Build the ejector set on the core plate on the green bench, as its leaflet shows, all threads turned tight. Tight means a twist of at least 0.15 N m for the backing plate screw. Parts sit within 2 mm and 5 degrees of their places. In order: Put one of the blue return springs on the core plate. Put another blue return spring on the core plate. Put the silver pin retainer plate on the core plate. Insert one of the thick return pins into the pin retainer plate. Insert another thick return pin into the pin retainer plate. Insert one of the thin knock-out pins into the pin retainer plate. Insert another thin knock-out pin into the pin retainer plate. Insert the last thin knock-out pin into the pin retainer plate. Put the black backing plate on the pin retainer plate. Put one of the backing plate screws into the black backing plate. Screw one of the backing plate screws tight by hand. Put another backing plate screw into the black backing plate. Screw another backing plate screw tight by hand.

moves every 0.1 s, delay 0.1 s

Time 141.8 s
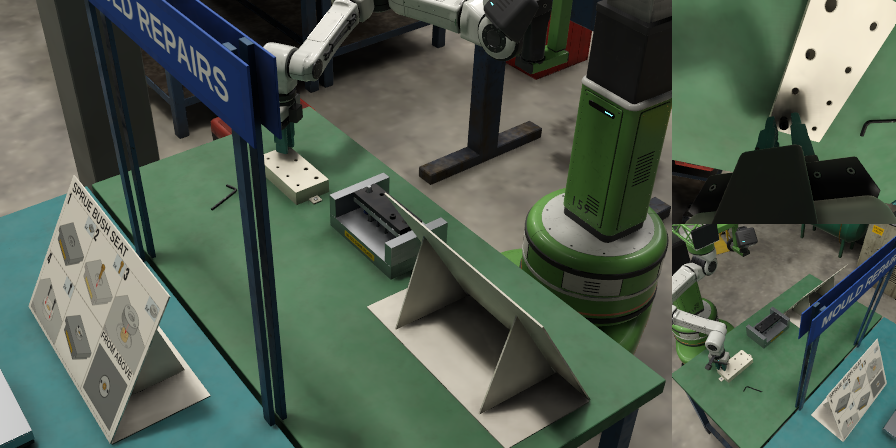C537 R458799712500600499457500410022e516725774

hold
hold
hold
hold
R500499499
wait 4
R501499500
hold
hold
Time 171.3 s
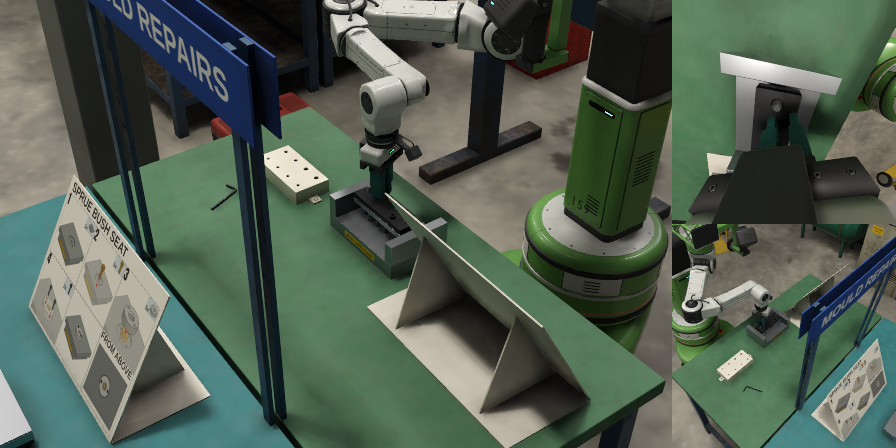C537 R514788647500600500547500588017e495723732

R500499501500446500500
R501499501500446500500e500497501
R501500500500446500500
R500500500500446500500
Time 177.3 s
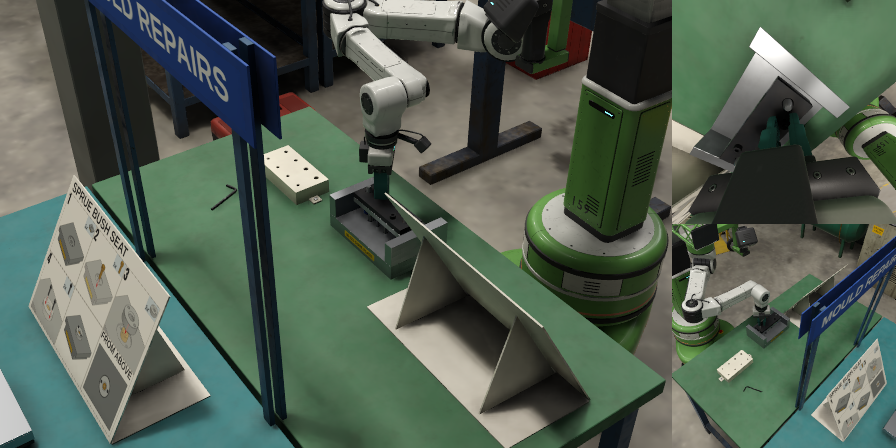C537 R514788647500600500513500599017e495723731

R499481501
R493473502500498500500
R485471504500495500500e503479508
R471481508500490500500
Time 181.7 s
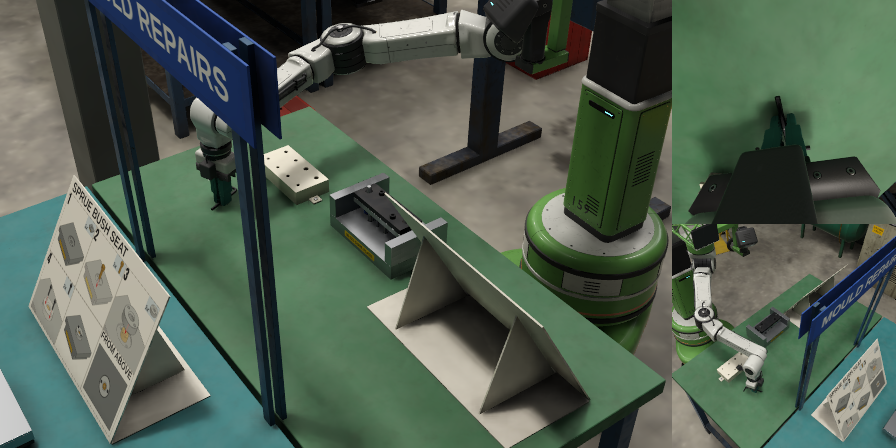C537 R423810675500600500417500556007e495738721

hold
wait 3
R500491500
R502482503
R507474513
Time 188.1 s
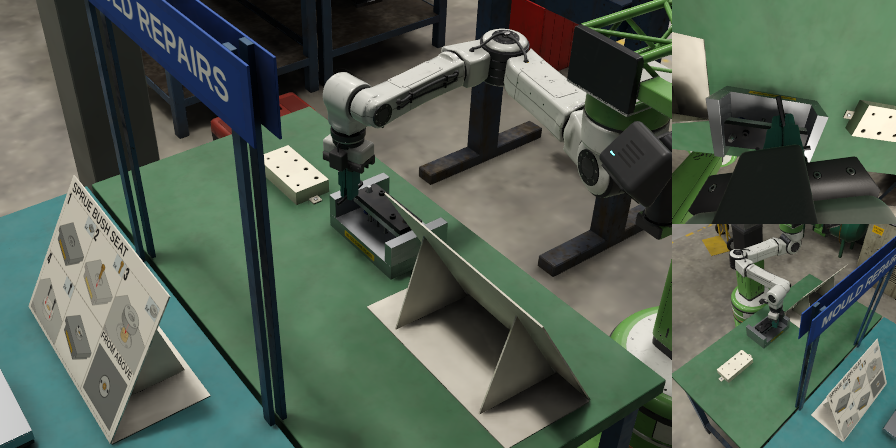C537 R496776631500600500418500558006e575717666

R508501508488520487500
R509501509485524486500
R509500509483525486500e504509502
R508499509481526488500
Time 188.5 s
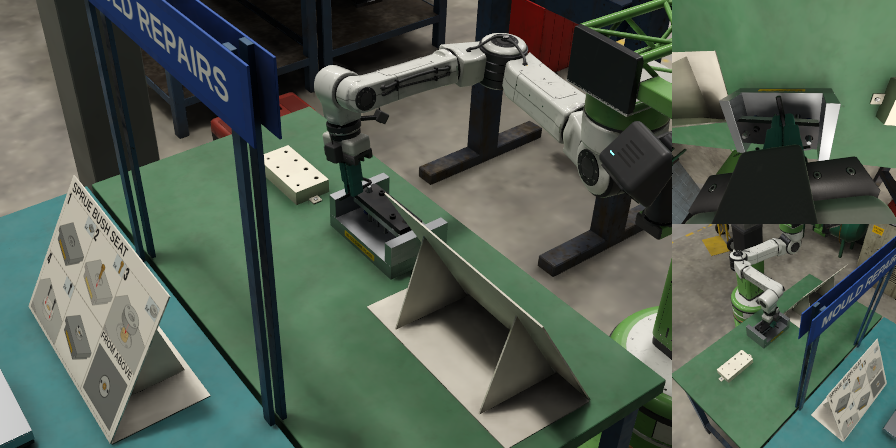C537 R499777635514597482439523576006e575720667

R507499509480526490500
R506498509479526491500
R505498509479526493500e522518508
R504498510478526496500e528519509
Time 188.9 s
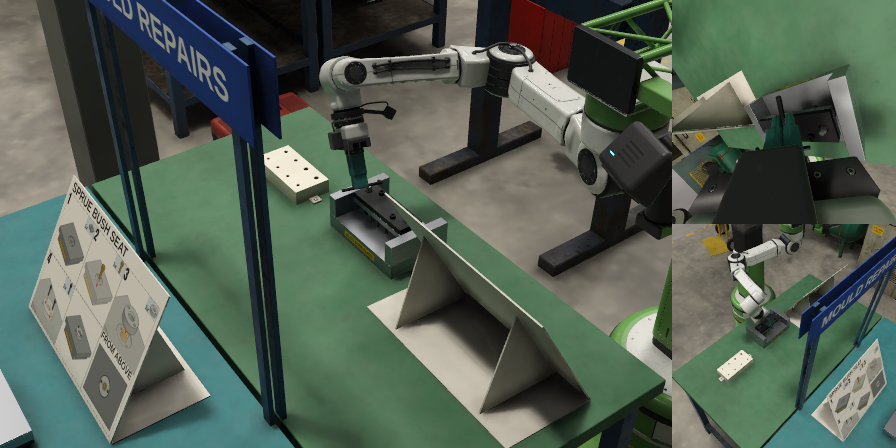C537 R503777638515584448476554581006e580727669

R503498511478526499500
R502498512478526501500
R501496512478525503500
R501496513478525505500
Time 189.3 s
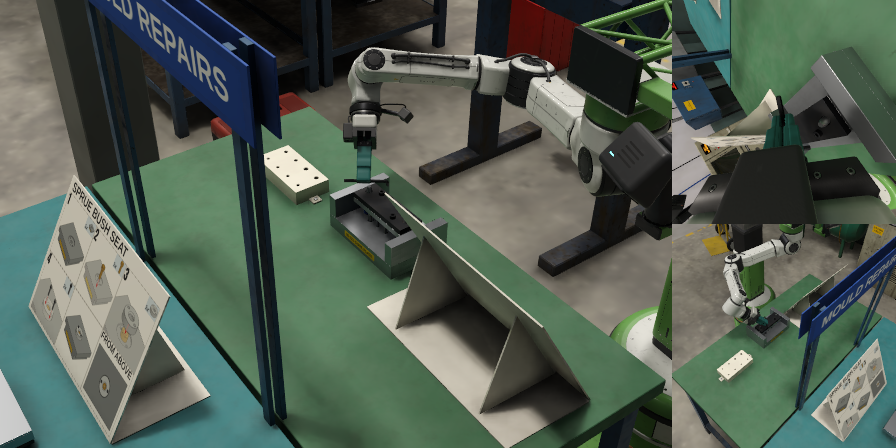C537 R504776643491562422507578562006e593737672

R501496514478526507500e545534498
R501497515479526509500
R501497516480526511500
R501496517482525512500
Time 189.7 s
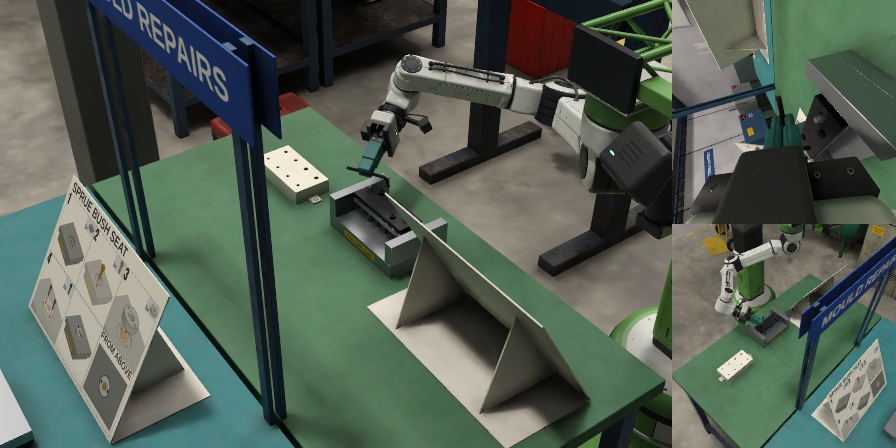C537 R504774649455533417515594529006e612752671

R501496516485523512500
R501498514488519511500e527533480
R501501509493512507500
R501503504497506504500
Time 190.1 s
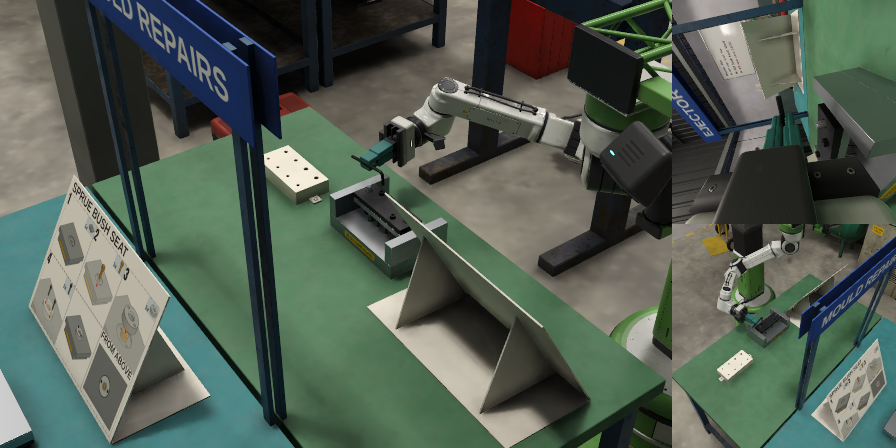C537 R505773656426505433503600503006e628770662

R500505501
R500504500
R500504500
R500504500
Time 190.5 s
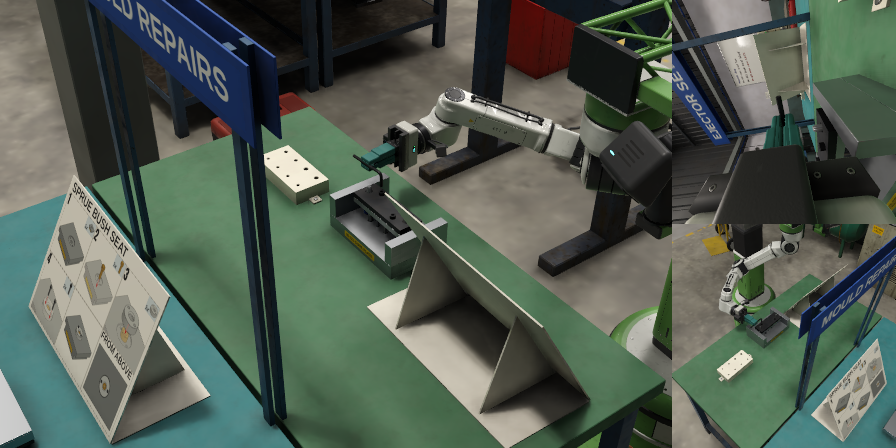C537 R505775657422500437500600500006e629773660

R500503500
R500502500
R500502500
hold
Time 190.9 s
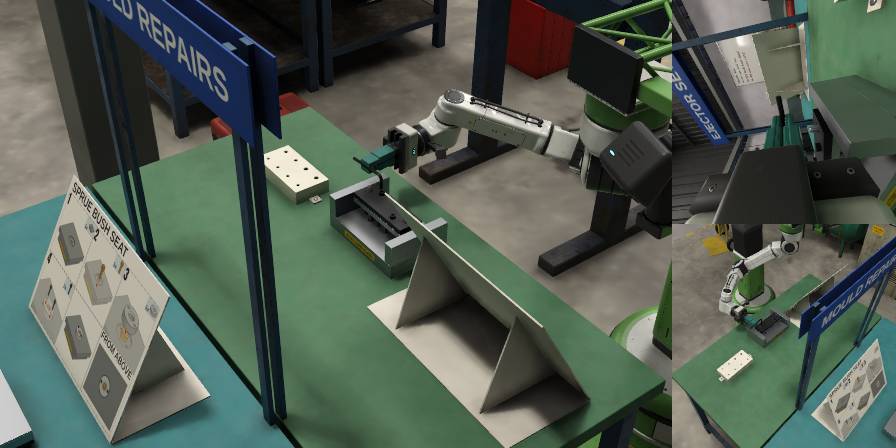C537 R505776657422500437500600500006e629774660

hold
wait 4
R501500500
hold
hold
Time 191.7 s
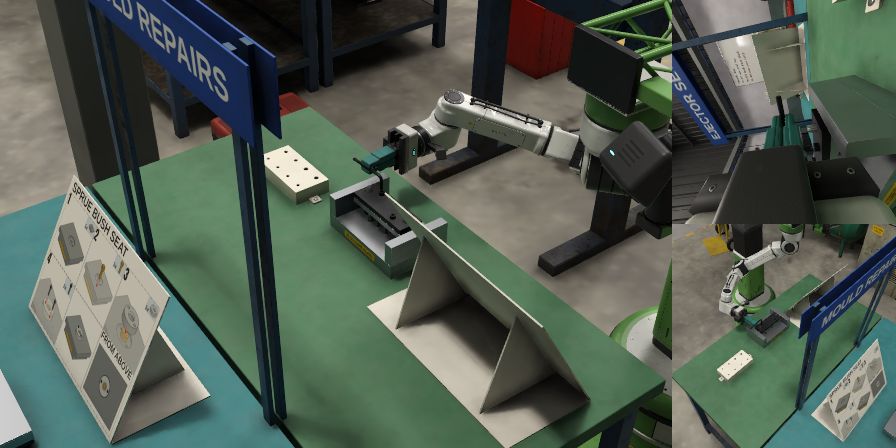C537 R505777657422500437500600500006e629774659

R500500500
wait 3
R500502500
R500504499
R500504499
R501502500
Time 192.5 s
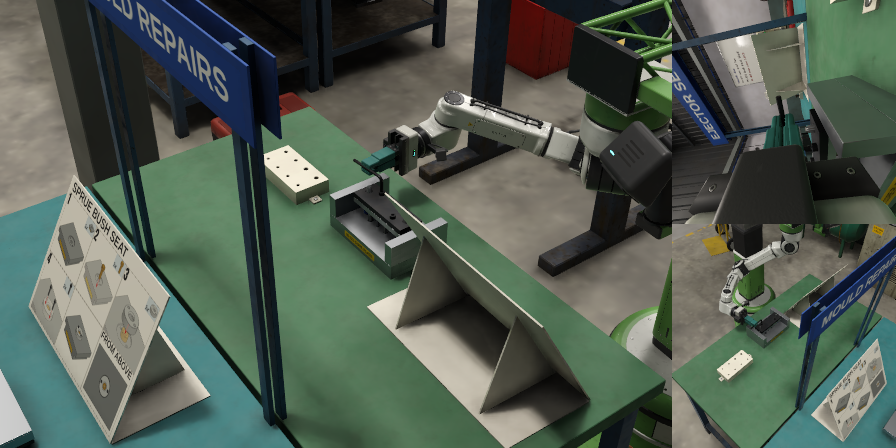C537 R505778657422500437500600500006e629775659

R501501501
R501501501
hold
R500500500
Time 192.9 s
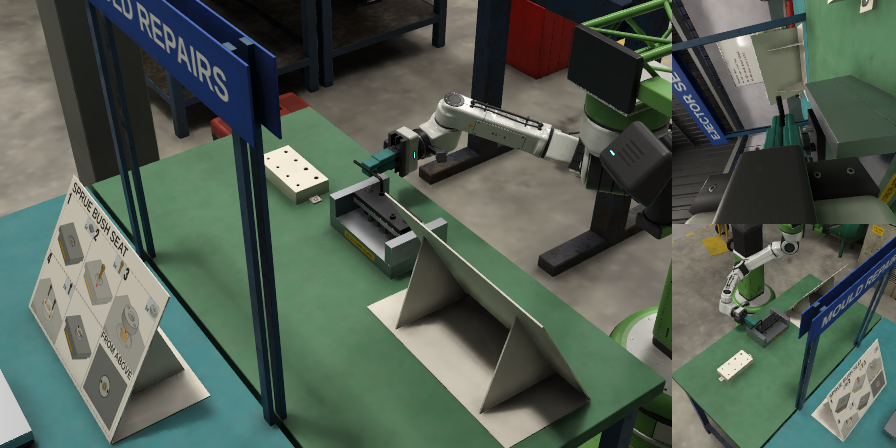C537 R505778657422500437500600500006e629775659

R499500499
R498500499
hold
R500500500500499500500
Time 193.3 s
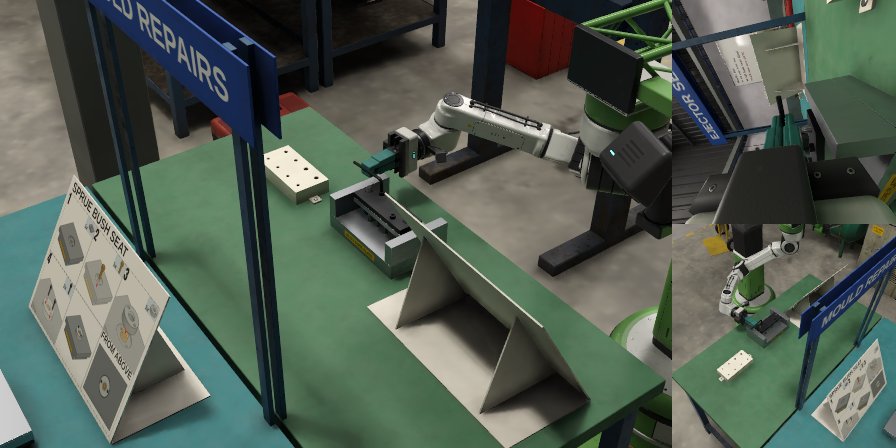C537 R505779657422500437500600500006e629775659

R499500499500496500500
R499500498500493500500
R500500500500498500500
R502501502500506500500
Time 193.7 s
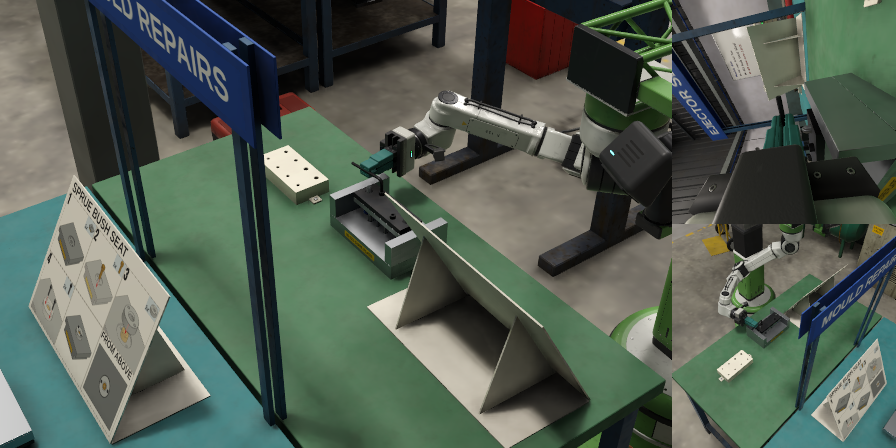C537 R504779656426500432500600500006e626775660

R503501503500509500500e518503495
R503501502500508500500
R502500502500505500500
hold
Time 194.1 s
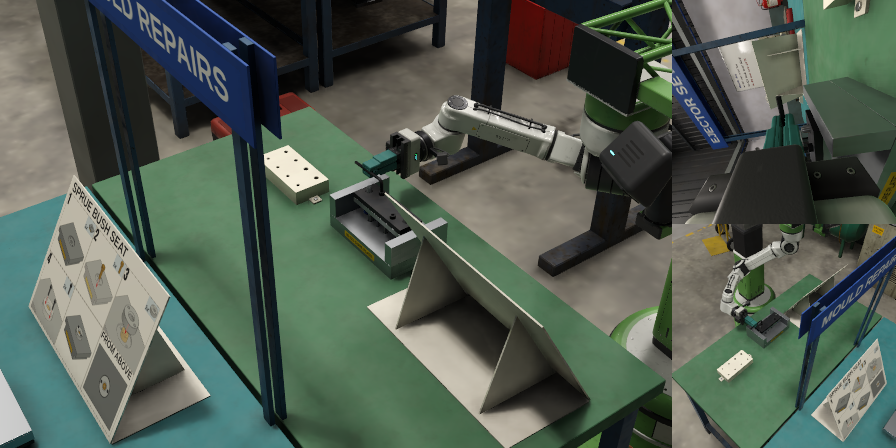C537 R506779657419500442500600500006e631776658

R500500500
hold
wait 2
R502500501500503500500
R503500502500507500500
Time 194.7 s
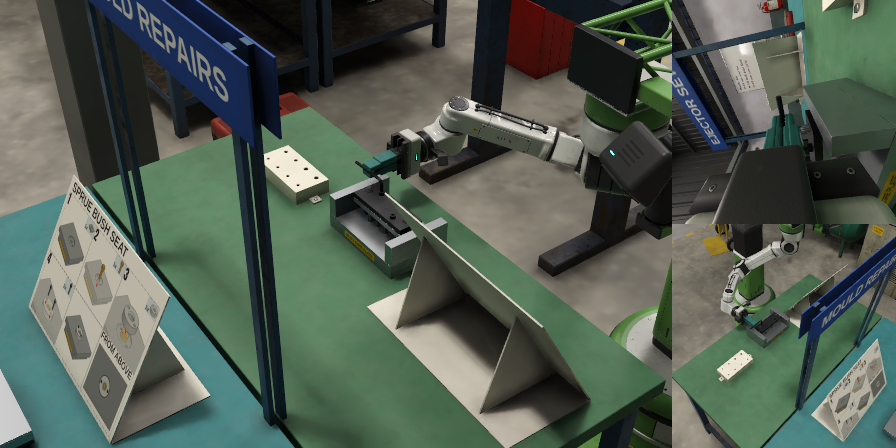C537 R506779657419500442500600500006e632776657

R504500502500509500500
R504500503500509500500
R505500503500510500500
R505500503500510500500e520496496
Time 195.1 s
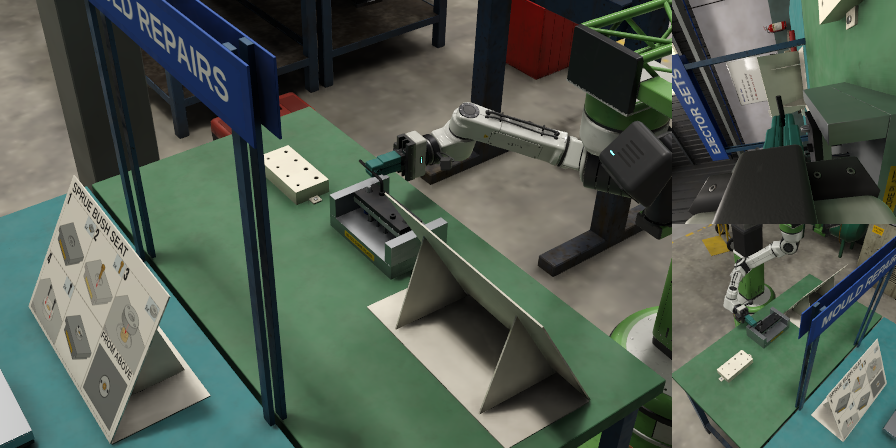C537 R507779658411500454500600500006e638777655

R505500503500509500500
R505500502500508499500
R504500502500505499500
hold
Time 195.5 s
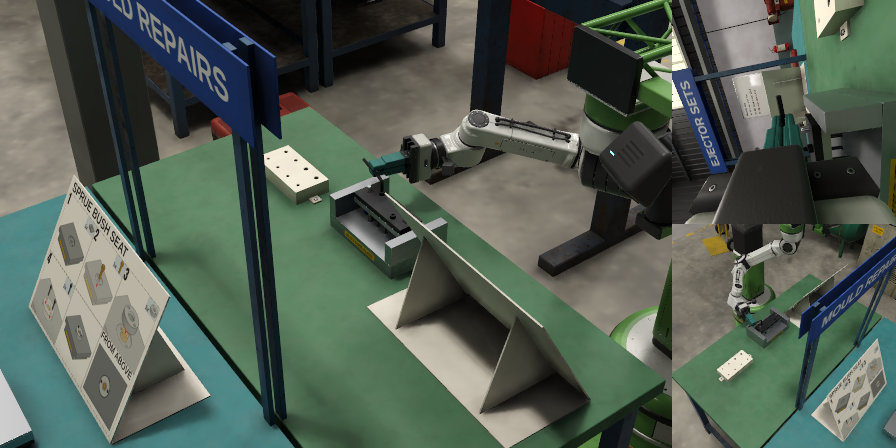C537 R508779659406500465500600501006e645776654

hold
R500500499500496500500
R497499498500492500500
R497498498500492500500
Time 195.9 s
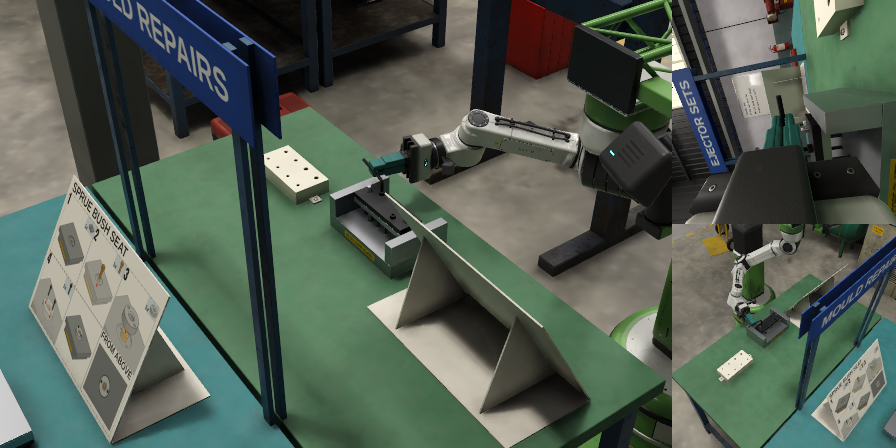C537 R508779659407500462500600500006e644776654

R498497498500495500500
R499494499
R499492499
R500494500
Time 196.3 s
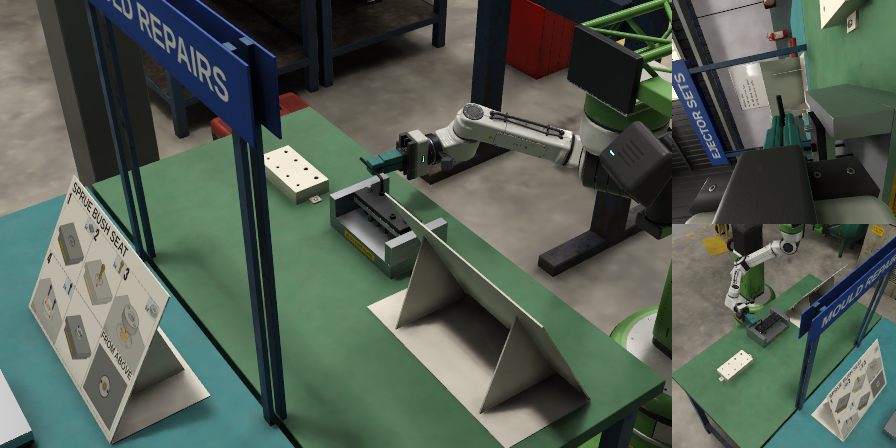C537 R507777658410500456500600500006e641776655

R500497500
hold
hold
hold
R500492499
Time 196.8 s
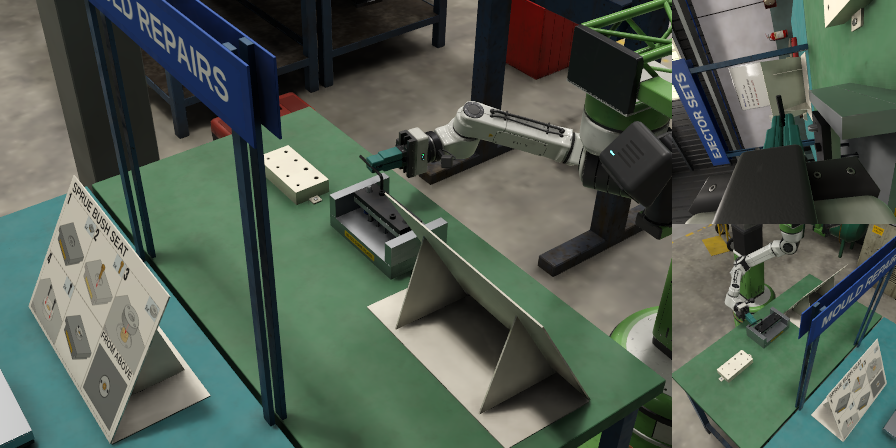C537 R507776658410500456500600500006e641775655

R501485494500498500500
R503486481500495500500
R505493467499492500500e503496501
R507500461499491500500e502500499
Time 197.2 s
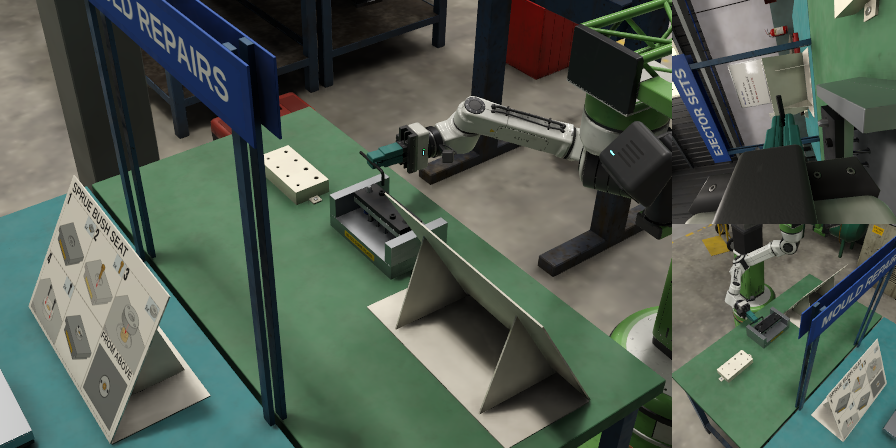C537 R508772654412500453500600500006e641773657

R507504462500491500500e501503498
R505507469500492500500
R503507480500495500500
R502506490500497500500
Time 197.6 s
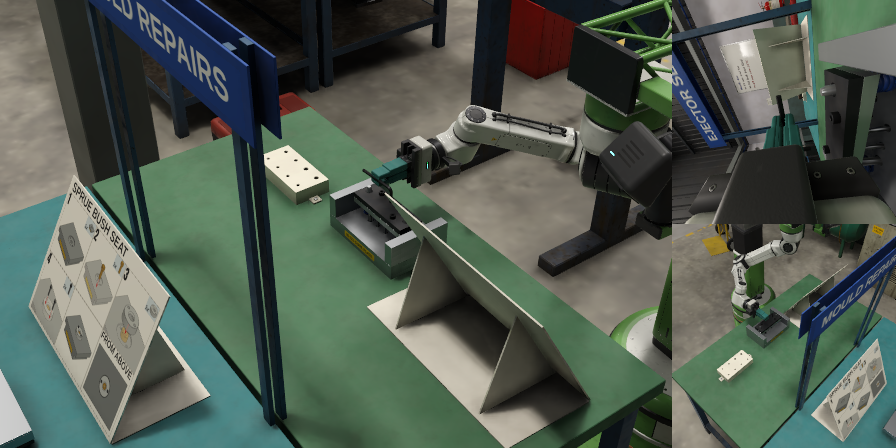C537 R510773639418500443500600500006e642774656

R501505497
R500505500
R500504500
R500503500
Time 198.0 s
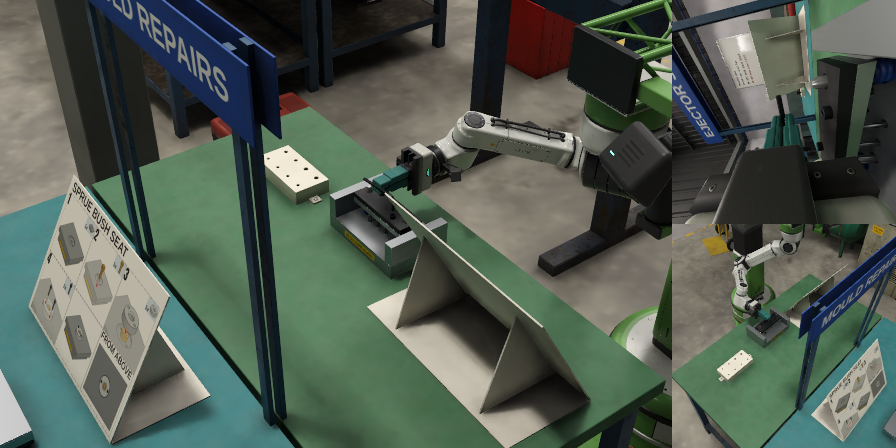C537 R510776636419500441500600500006e642776655

R500502500
R500501500
R500501500
hold
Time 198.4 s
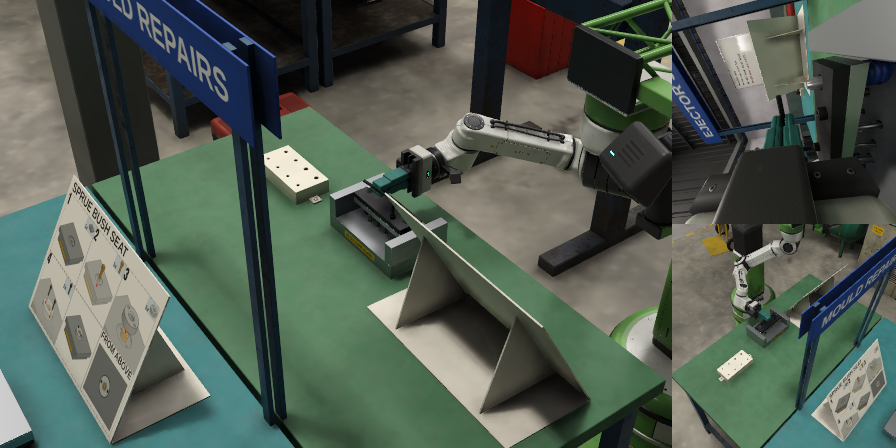C537 R510777636419500441500600500006e642776654

hold
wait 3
R500501500501500499500
R500503500502500498500
R500503499
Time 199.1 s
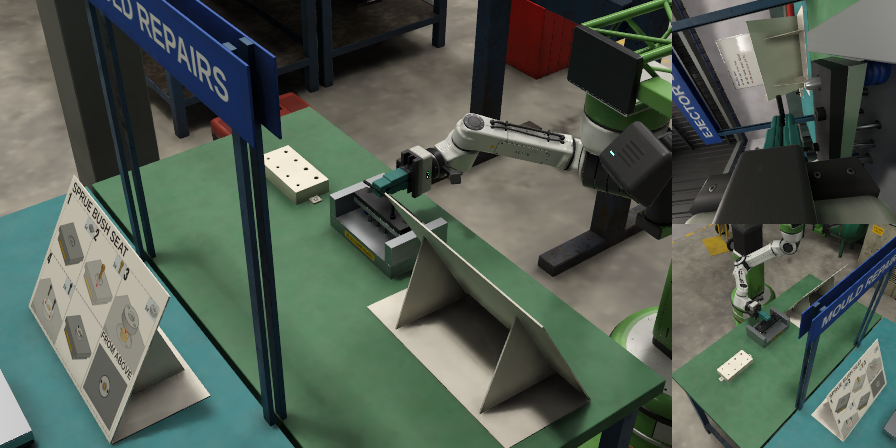C537 R510777636419501441501600500006e642776655

R500502499
R500501500
R501501501
hold
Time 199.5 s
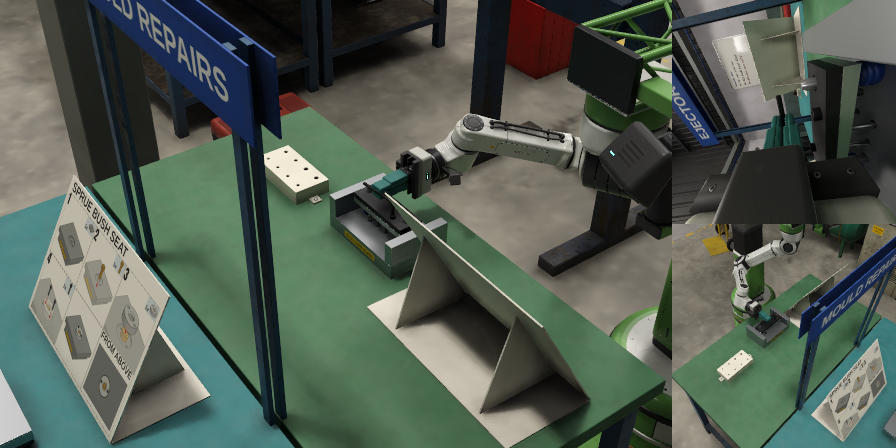C537 R510778636419502441502600501006e642775655

R500500500
R499500499
R499500499
hold
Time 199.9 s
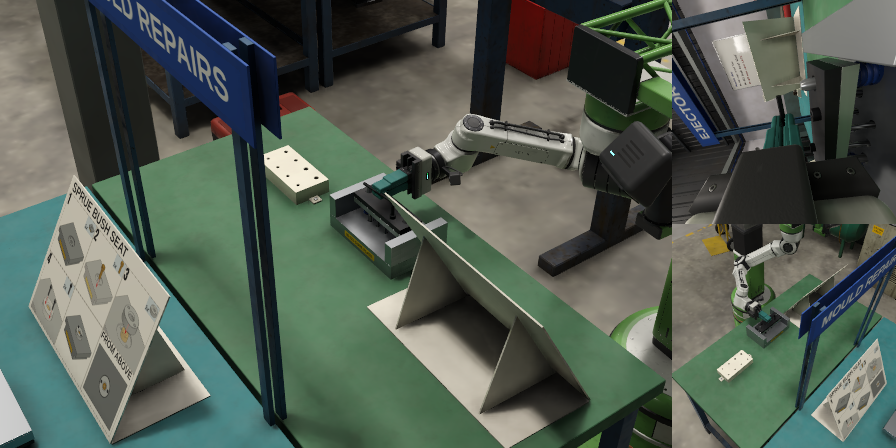C537 R510778636419502441502600501006e642775655

hold
R499501499500496500500
R498501498500493500500
R499501499501498500500
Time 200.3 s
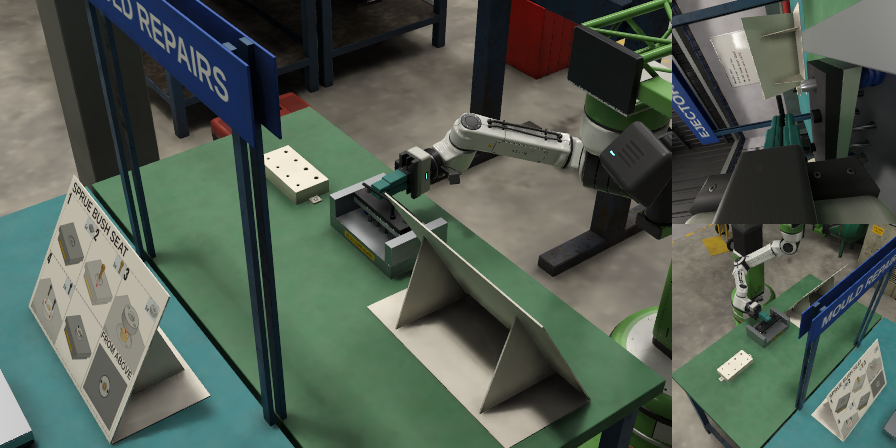C537 R510778636422502438502600501006e640776655

R502501501501506500500
R503502503501509500500
R503503502501508500500e514495498
R502501502500505500500
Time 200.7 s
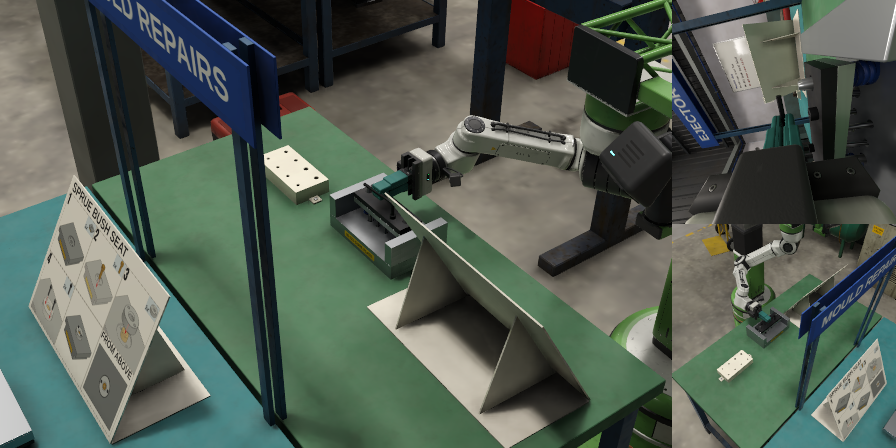C537 R510779636418503443502600502006e642776655

hold
R500499500500500500500
hold
hold
